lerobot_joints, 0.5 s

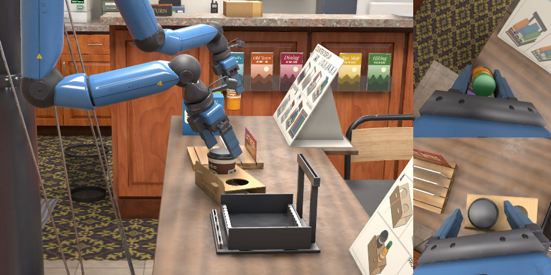R joints -10 -11 114 15 -77 151, 449 -93 106, 38 32 -87, 64 -77 0, 94. L joints 58 26 69 12 -73 150, 429 698 105, 36 21 -91, 50 -86 0, 49. Torso joints 785. Base. Camera 572 -1699 543, -10 96 -25, 99 10 1
{"right_j1.pos": -10.2, "right_j2.pos": -10.5, "right_j3.pos": 113.5, "right_j4.pos": 14.5, "right_j5.pos": -77.0, "right_j6.pos": 150.7, "right_grip.pos": 100, "left_j1.pos": 58.4, "left_j2.pos": 25.8, "left_j3.pos": 69.2, "left_j4.pos": 12.1, "left_j5.pos": -73.1, "left_j6.pos": 150.5, "left_grip.pos": 52, "t1.pos": 784.6, "forward.pos": 0.0, "left.pos": 0.0, "turn_left.pos": 0.0}

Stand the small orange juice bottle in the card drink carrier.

{"right_j1.pos": 7.4, "right_j2.pos": -5.1, "right_j3.pos": 117.2, "right_j4.pos": 22.7, "right_j5.pos": -92.1, "right_j6.pos": 134.3, "right_grip.pos": 100, "left_j1.pos": 58.4, "left_j2.pos": 26.0, "left_j3.pos": 75.6, "left_j4.pos": 11.8, "left_j5.pos": -79.6, "left_j6.pos": 151.8, "left_grip.pos": 47, "t1.pos": 784.6, "forward.pos": 0.0, "left.pos": 0.0, "turn_left.pos": 0.0}
